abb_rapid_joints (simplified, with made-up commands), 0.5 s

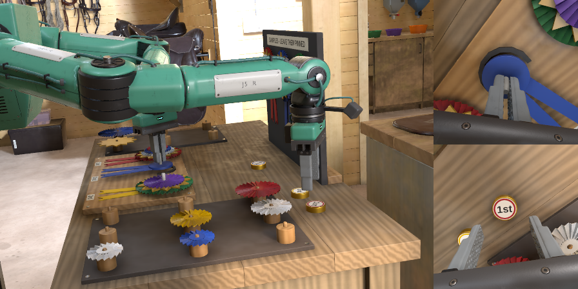R joints 74 46 -73 57 77 -88 40, 725 -486 946, 0 -1 -100, -51 -86 1, 60. L joints 80 3 -96 99 -101 86 -142, 441 -122 932, 0 0 -100, -87 -50 0, 6. Torso joints 686. Base. Camera 401 -1429 1281, 14 96 -24, 98 -17 -8
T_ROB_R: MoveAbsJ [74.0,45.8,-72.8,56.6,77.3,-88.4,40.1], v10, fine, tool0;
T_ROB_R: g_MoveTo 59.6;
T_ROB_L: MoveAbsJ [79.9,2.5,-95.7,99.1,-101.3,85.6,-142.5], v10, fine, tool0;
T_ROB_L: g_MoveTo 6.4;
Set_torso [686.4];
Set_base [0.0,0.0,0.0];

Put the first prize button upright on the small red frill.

T_ROB_R: MoveAbsJ [71.3,43.3,-72.6,51.4,76.4,-84.8,37.4], v100, fine, tool0;
T_ROB_L: MoveAbsJ [77.7,2.9,-93.8,94.4,-94.8,85.9,-148.6], v40, fine, tool0;
T_ROB_L: g_MoveTo 0.4;
Set_base [0.0,-0.1,0.0];
